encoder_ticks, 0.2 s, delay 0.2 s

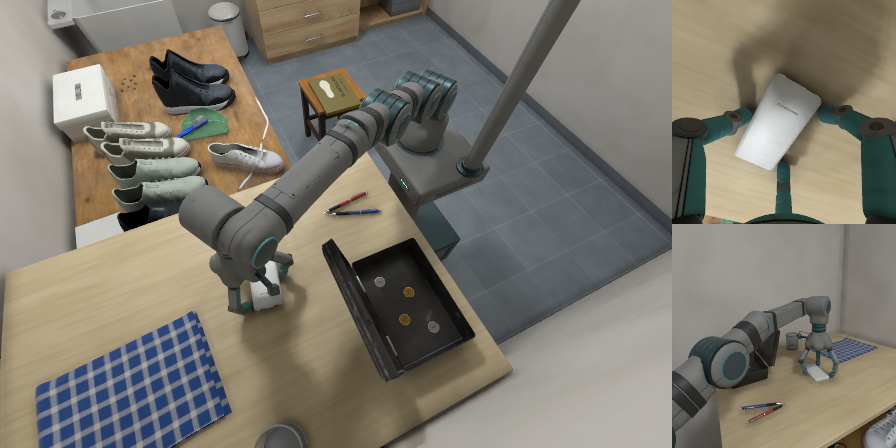R joints -30 60 -1 27 1 95 39, 698 317 19, -2 0 -100, 99 -15 -2, 105, tips 0 -60 179, 55 31 179, -55 31 179. Camera 637 625 723, -21 -45 -87, -91 42 0
1706,2730,2033,2354,2055,3130,2491,105,0,-60,179,55,31,179,-55,31,179

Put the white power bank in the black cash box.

1708,2735,2033,2353,2060,3132,2489,98,0,-60,178,50,29,179,-52,30,179
